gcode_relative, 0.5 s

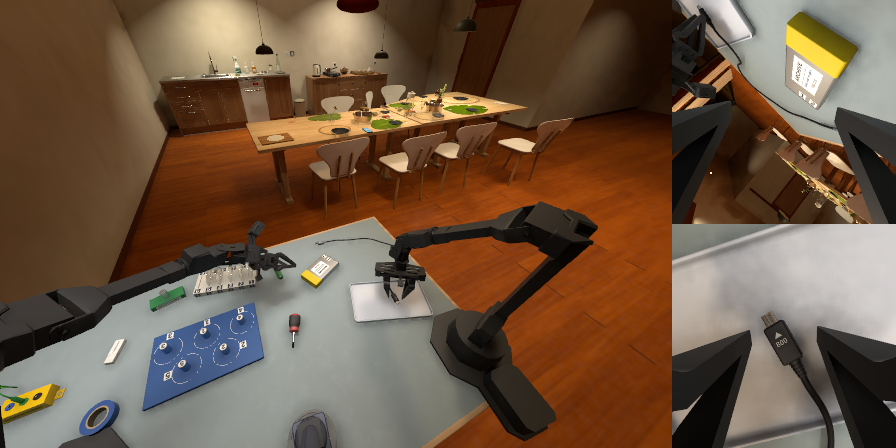R 256 -338 830, -24 11 -97, 43 90 -1, 41. L 413 -22 918, 3 -84 -54, 66 42 -62, 64. Camera -79 -26 1478, 73 -23 -64, -30 -95 0

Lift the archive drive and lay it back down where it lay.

T1 G91 G1 X12.3 Y-5.8 Z78.1 A0.3 B-1.0 C-0.4 S52.8
